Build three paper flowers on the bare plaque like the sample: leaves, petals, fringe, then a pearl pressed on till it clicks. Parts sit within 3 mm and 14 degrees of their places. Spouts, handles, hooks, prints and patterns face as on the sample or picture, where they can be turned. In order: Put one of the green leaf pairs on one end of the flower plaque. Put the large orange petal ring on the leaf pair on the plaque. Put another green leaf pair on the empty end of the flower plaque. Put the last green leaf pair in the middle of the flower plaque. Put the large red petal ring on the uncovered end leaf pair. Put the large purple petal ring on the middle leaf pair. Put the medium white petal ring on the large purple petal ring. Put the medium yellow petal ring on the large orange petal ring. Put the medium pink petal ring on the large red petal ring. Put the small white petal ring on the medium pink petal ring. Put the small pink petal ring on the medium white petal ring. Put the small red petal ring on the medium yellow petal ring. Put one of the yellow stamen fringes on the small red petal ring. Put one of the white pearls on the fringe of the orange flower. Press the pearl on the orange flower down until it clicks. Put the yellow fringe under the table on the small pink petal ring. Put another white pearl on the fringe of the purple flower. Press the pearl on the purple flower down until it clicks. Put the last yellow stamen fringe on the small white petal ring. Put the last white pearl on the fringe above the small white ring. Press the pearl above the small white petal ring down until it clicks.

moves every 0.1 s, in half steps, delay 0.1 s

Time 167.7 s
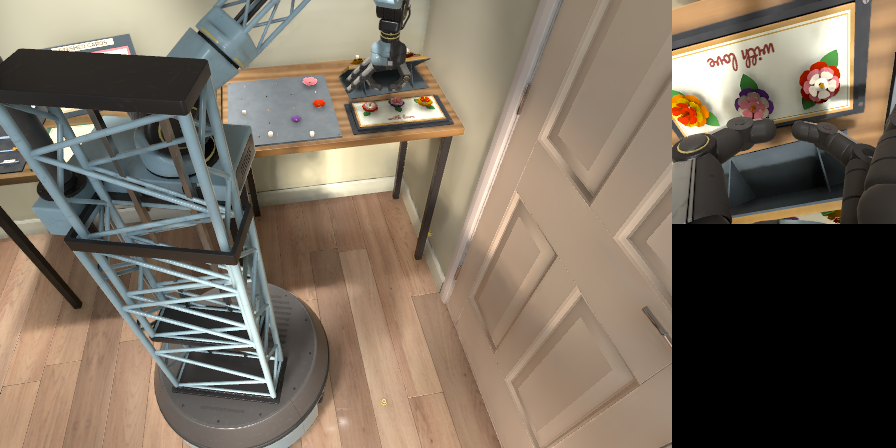C549 R541702579500600500400500509016t500479658i530622659m500518661r470624657e505560497

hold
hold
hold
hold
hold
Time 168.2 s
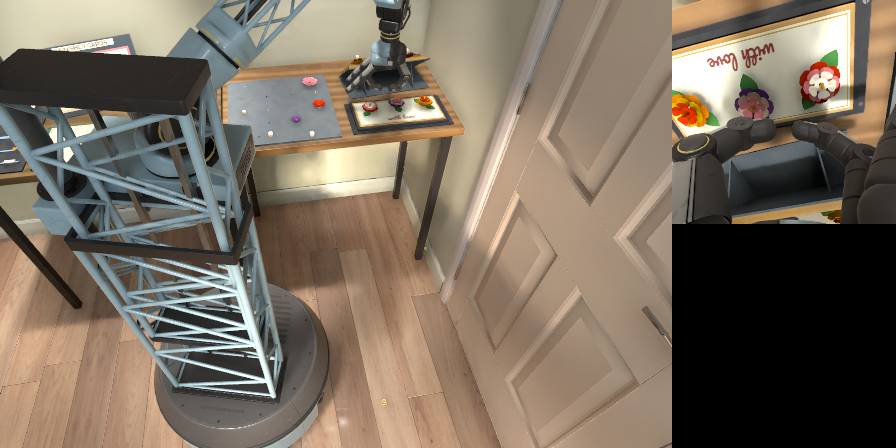C549 R541702579500600500400500509016t500479658i530622659m500518661r470624657e505560497

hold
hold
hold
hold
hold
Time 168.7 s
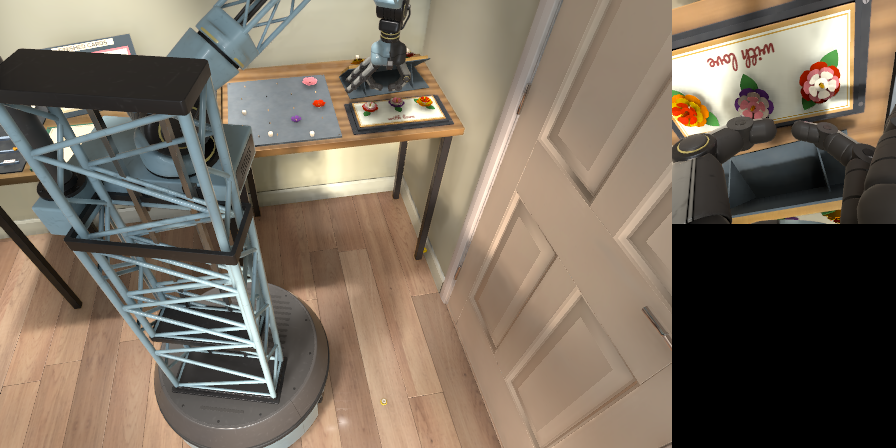C549 R541702579500600500400500509016t500479658i530622659m500518661r470624657e505560497

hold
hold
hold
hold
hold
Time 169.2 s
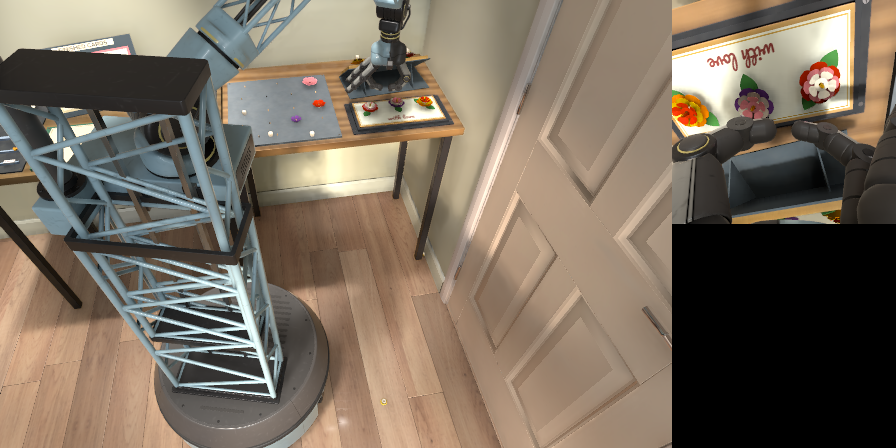C549 R541702579500600500400500509016t500479658i530622659m500518661r470624657e505560497

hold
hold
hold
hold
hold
